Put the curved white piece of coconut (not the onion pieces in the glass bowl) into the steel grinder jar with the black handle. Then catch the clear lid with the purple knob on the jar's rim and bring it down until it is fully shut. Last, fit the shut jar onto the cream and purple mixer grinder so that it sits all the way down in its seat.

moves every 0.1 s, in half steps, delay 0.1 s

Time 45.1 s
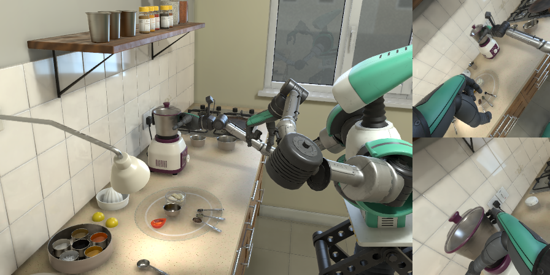C520 R463620625408518465464499593096t517470613i521627609m504620617r488618614l471617592e590645597 L545604530500600500583500444032t515485625i515421626m506457574r490460566l479461560e550574433

R546494518t497501500i500497502l500501499
R558492523t498502500i500496503
R570488527t499501500i500496503
R576478527i500496503e561510537
R576468527
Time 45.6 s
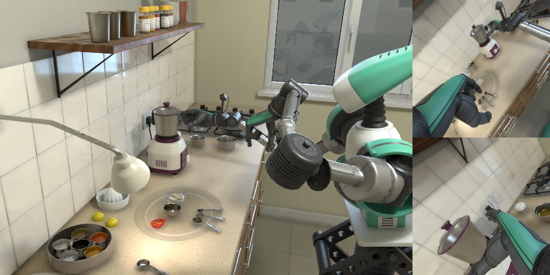C520 R481617632408518465465499594096t515472613i521623613m504622616r487623611l472618592e605650604 L545605530500600500583500444032t515485625i515421626m506457574r490460566l479461560e550574433

R570462527i500499501
R563460525
R548466518
R534476512
R517488507
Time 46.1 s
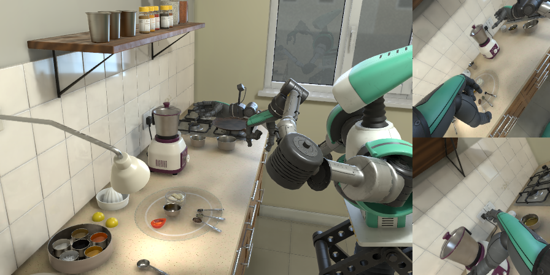C520 R495609637408518465464499593096t515472614i521622614m504622616r487623611l472618592e614650610 L545604530500600500583500444032t515485625i515421626m506457574r490460566l479461560e550574433

R505496503
hold
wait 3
R498500501
hold
hold
